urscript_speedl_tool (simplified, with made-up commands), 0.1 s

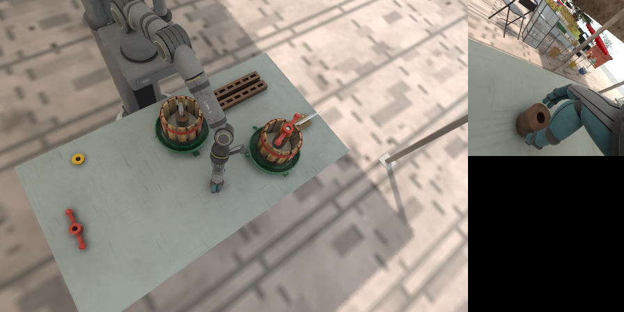R 64 965 295, 0 100 0, -18 0 -98, 58, tips 12 4 104, 20 75 105, 6 75 105. Base. Camera 1775, 12 92 38, 99 -13 0

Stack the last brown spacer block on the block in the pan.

speedl(in_tool([0.003, 0.006, 0.010, 0.00, 0.00, 0.00]), a=5)
rq_move(97)
set_thumb([0.001, 0.017, 0.000])
set_index([0.000, -0.024, 0.000])
set_middle([0.000, -0.023, 0.000])
set_base([0.000, 0.000, 0.00])
